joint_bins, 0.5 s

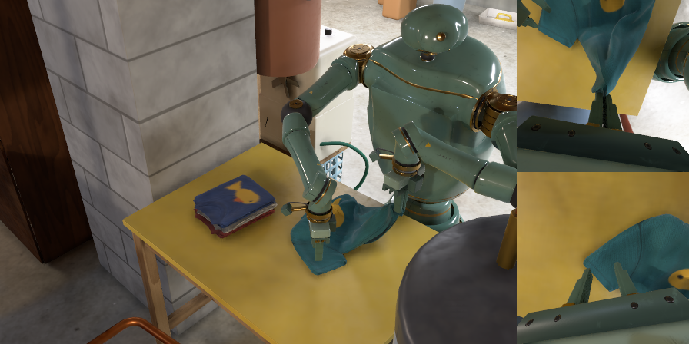R joints 94 0 -97 62 -124 95 74, 564 27 56, -1 0 -100, -64 -77 1, 40. L joints 103 43 -86 133 129 -113 36, 383 148 178, 0 0 -100, -100 1 0, 4. Torso joints 218. Base. Camera 1382 776 1098, -52 -63 -58, -75 66 -3

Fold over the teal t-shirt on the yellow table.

126 125 127 121 128 127 124 92 128 128 128 128 128 128 128 0 128 128 128 128
